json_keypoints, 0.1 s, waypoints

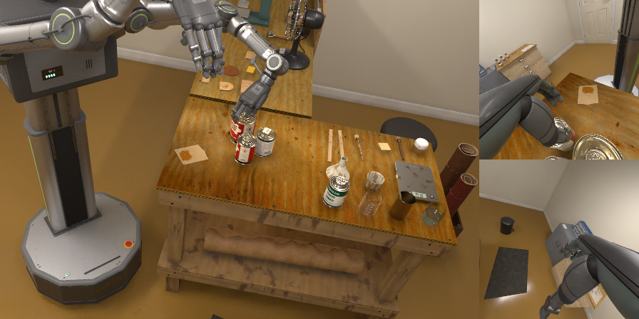R 687 133 1679, 0 0 -100, 100 0 0, 114, tips 18 -13 147, 25 124 148, 5 125 149, -15 125 145, -33 123 122. L 373 599 1093, -18 -8 -98, -33 94 -2, 59, tips 18 -17 148, 28 -94 149, 7 -94 149, -12 -48 79, -25 -47 71. Camera 1425 -419 2250, -51 51 -70, 60 79 14
{"right": {"points": [687.3, 132.9, 1798.5, 620.0, 132.6, 1678.6, 754.2, 132.7, 1678.4], "thumb": [17.7, -12.7, 147.0], "index": [25.1, 124.1, 148.4], "middle": [4.7, 124.6, 149.1], "ring": [-14.9, 125.1, 144.7], "little": [-33.4, 122.9, 122.4]}, "left": {"points": [394.1, 607.9, 1210.6, 359.8, 636.0, 1092.2, 385.8, 561.1, 1093.5], "thumb": [18.2, -17.3, 148.1], "index": [28.1, -94.3, 149.4], "middle": [7.4, -94.5, 149.1], "ring": [-11.8, -47.8, 79.1], "little": [-25.4, -46.7, 71.1]}}

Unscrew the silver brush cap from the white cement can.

{"right": {"points": [687.3, 133.1, 1798.2, 620.1, 133.0, 1678.3, 754.3, 133.0, 1678.1]}, "left": {"points": [418.9, 662.6, 1202.3, 399.8, 699.3, 1082.8, 415.1, 621.1, 1082.9], "thumb": [18.2, -17.2, 148.0], "index": [28.0, -93.6, 148.9], "middle": [7.4, -94.6, 149.1], "ring": [-11.8, -47.8, 79.4], "little": [-25.3, -46.0, 70.5]}}
